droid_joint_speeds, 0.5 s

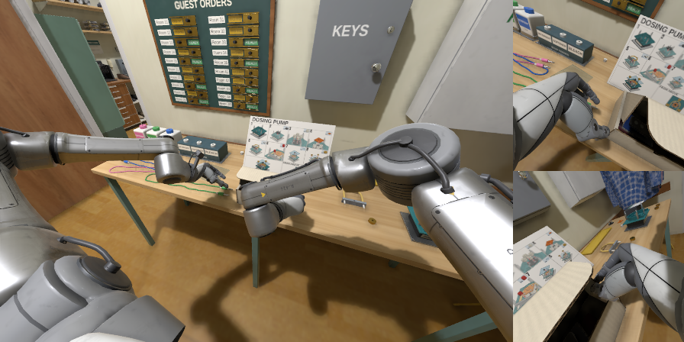R joints 106 1 -105 87 -135 96 24, 614 154 905, 81 39 -45, 43 -90 0, 0, tips 17 41 134, 19 56 136, 7 48 68, -11 46 60. L joints 17 102 -31 118 -125 31 -60, 550 409 920, 43 -59 -68, -68 -71 18, 34, tips 13 -15 134, 16 -84 135, 6 -47 79, -11 -43 71. Torso joints 649. Base. Head 27 36. Camera 131 43 1363, 72 37 -59, 46 -89 0

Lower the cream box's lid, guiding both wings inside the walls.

[0.00, 0.00, 0.00, 0.01, 0.00, 0.00, 0.01, 1.00, 0.000, 0.000, 0.000, 0.000, 0.000, 0.000, 0.000, 0.000, 0.000, 0.000, 0.000, 0.000, 0.74, -0.65, -0.24, -1.01, 1.11, 0.97, -1.46, 0.54, -0.001, 0.008, 0.000, 0.000, -0.013, 0.001, 0.000, 0.000, 0.000, 0.000, 0.000, 0.000, 0.000, 0.000, 0.000, 0.000, 0.00, 0.00]
